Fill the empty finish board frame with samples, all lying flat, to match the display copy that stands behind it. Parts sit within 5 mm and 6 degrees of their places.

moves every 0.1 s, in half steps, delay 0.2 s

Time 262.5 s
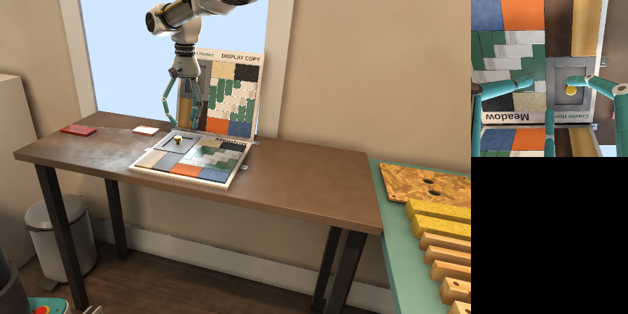C528 R470589475500600502431499573060t500464699i531518699m468518700e499484391

R551498443
R553498441e495446458
R553496441
R553496443
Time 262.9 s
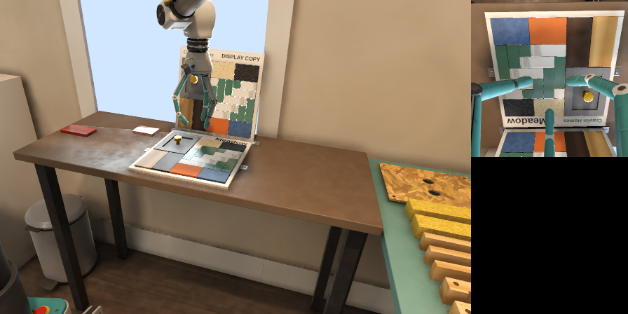C528 R480588465500600501431499573060t500464699i531518699m468518700e499473383

R551498443
R549498444
R547496449
R540496455
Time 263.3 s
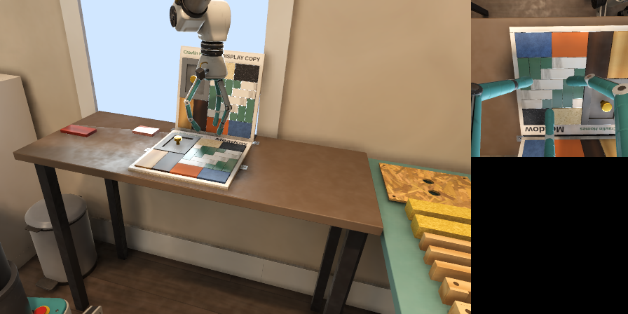C528 R490588455500600501431499573060t500464699i531518699m468518700e497464376

R532498463
R522498472
R513498480498500501500
hold
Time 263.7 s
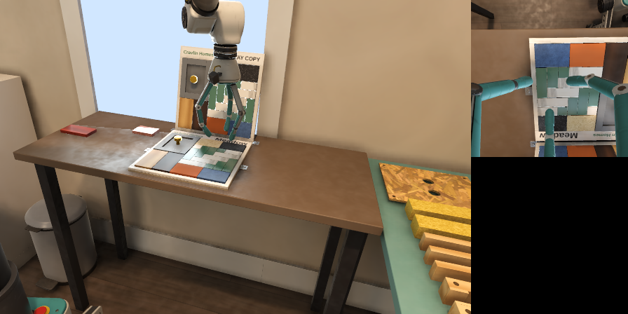C528 R497588447500600501431499573060t500464699i531518699m468518700e496458372

hold
hold
hold
hold
